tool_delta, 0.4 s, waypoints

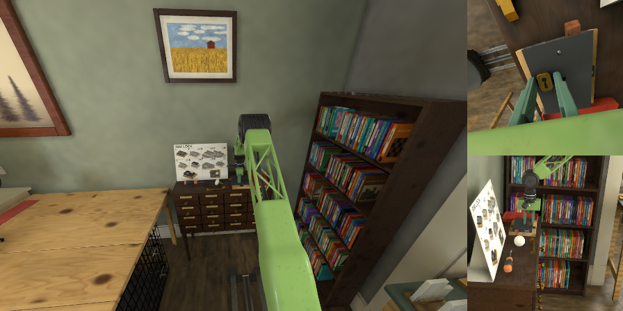R 41 698 1010, 0 100 0, -8 0 100, 31. Camera 744, 0 43 90, 100 0 0

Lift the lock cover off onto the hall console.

R500500500500500500471
